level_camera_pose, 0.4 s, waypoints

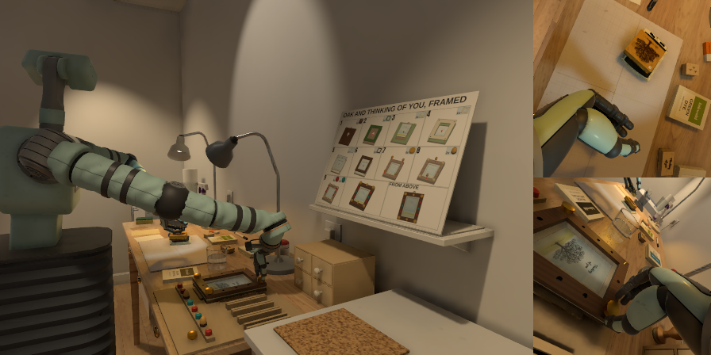R -20 389 996, 0 100 0, -30 0 95, 28, tips 12 19 105, 17 59 105, 3 59 106. L -357 333 1386, 88 42 23, 47 -85 -24, 13, tips 10 -16 105, 17 -43 105, 3 -42 105. Base. Camera 445, 0 9 100, 100 1 0
R495597499500600500470500595028t500500500i500500500m500500500 L411583597588542523547415476013t500500500i500500500m500500500 B500500500

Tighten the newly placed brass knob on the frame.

R495600499500600499470501595003t501515497i500490498m500492498 Li500501500m500501500
